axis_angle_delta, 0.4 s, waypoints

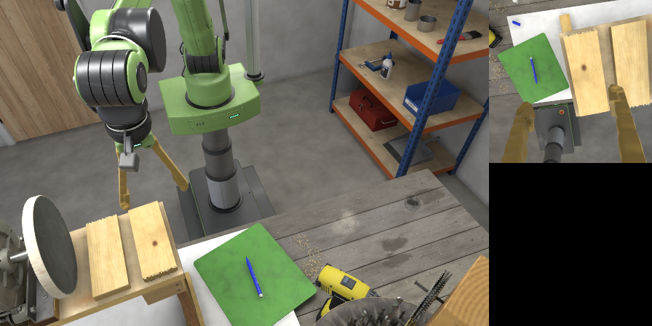R 798 -253 530, -1 -1 -100, 7 -100 1, 96. Camera 1279 -195 1061, -67 17 -72, 31 95 -6

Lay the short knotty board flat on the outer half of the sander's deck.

done
